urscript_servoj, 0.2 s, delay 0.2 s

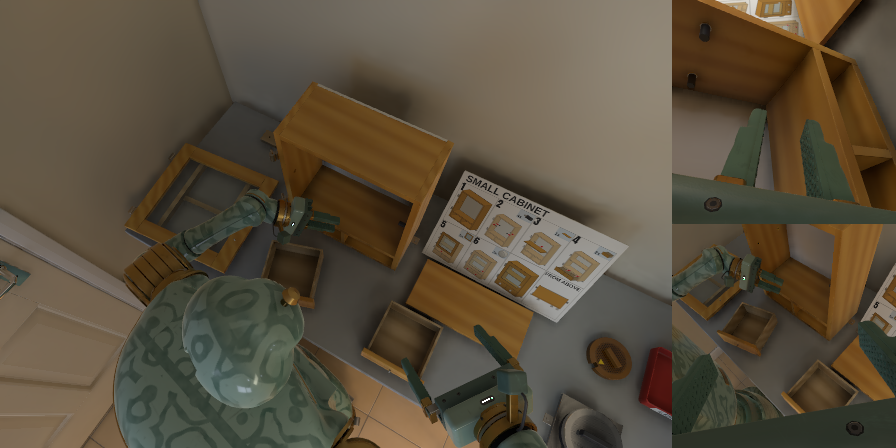R joints 82 78 -12 131 -76 98 -26, 277 -223 551, 37 73 -58, 91 -42 5, 110. L joints 1 34 -6 130 80 -59 88, 433 152 199, 59 -72 -36, -35 17 -92, 28. Torso joints 359. Base. Camera 111 -162 1181, 30 28 -91, 67 -74 -1
servoj([1.4325, 1.3677, -0.2055, 2.2802, -1.3301, 1.7127, -0.4560]) # right
rq_move(0) # right
servoj([0.0127, 0.5996, -0.1089, 2.2677, 1.4047, -1.0336, 1.5419]) # left
rq_move(189) # left
set_torso([0.359])
set_base([0.000, 0.000, 0.0000])

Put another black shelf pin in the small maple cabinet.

servoj([1.4323, 1.3687, -0.2052, 2.2810, -1.3301, 1.7130, -0.4563]) # right
servoj([-0.2324, 0.8314, 0.1393, 2.1569, 1.8076, -1.0700, 1.1670]) # left
set_base([0.000, 0.000, -0.0001])
